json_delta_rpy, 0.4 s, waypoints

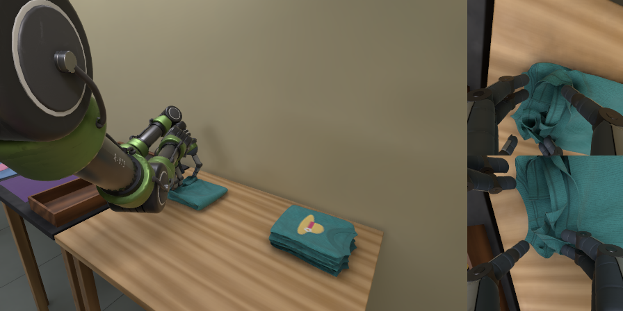R 457 399 57, 15 22 -96, 30 -94 -17, 43, tips 0 -30 146, 12 30 147, -12 29 147. L 554 448 51, 0 0 -100, 58 -82 0, 43, tips 0 31 145, 12 -29 146, -12 -29 146. Base. Camera 117 -500 557, 53 76 -38, 83 -56 3

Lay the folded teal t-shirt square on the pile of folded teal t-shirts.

{"right": {"position": {"x": -14.1, "y": 29.4, "z": 3.5}, "thumb": {"thumb_x": 0.0, "thumb_y": -0.1, "thumb_z": -0.1}, "index": {"index_x": 0.0, "index_y": 0.1, "index_z": 0.0}, "middle": {"middle_x": 0.0, "middle_y": 0.7, "middle_z": -0.3}}, "left": {"position": {"x": -12.7, "y": 31.2, "z": 4.5}, "rotation": {"roll": 0.1, "pitch": 0.0, "yaw": 0.0}, "thumb": {"thumb_x": 0.0, "thumb_y": 0.0, "thumb_z": -0.3}, "index": {"index_x": 0.0, "index_y": -0.1, "index_z": -0.1}, "middle": {"middle_x": 0.0, "middle_y": 0.1, "middle_z": 0.1}}}
